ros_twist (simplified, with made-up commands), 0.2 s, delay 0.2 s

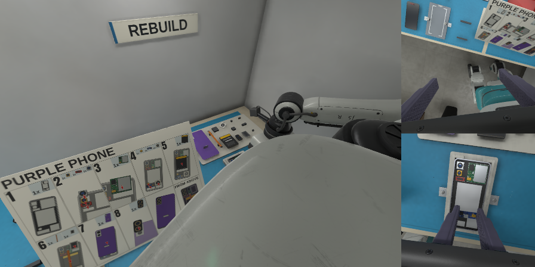R 184 -453 59, 5 7 -100, -39 -92 -9, 35. L 328 176 509, 0 0 -100, 0 -100 0, 128. Base. Head -51 44. Camera 122 -64 563, 45 -56 -69, -78 -63 0

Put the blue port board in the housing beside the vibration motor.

right_twist: {linear: {x: -0.018, y: 0.022, z: -0.048}, angular: {x: 0.05, y: 0.02, z: 0.00}}
right_gripper: {position: 0.033}
left_twist: {linear: {x: 0.000, y: 0.000, z: 0.000}, angular: {x: 0.00, y: 0.00, z: 0.00}}
left_gripper: {position: 0.128}
cmd_vel: {linear: {x: 0.000, y: 0.000}, angular: {z: 0.00}}
head: {pan: 0.00, tilt: 0.00}
